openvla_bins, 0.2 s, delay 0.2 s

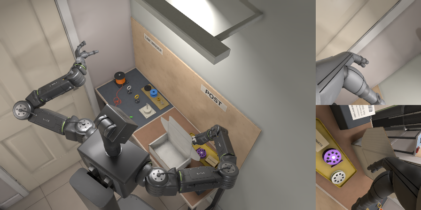R 255 190 1650, -2 -15 99, -75 66 9, 81, tips 13 -9 104, 20 86 106, 5 88 105, -9 34 55, -18 33 50. L -345 -294 1423, 65 -62 44, 76 51 -40, 81, tips 13 11 103, 20 -89 104, 5 -89 105, -8 -34 56, -18 -33 50. Base. Camera 1644, -1 -59 -81

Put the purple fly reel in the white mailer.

132 149 146 118 127 165 255 128 128 128 128 128 128 128 128 128 128 128 128 128 128 128 128 128 128 128 128 128 255 128 128 128 128 128 128 128 128 128 128 128 128 128 128 128 128 128 128
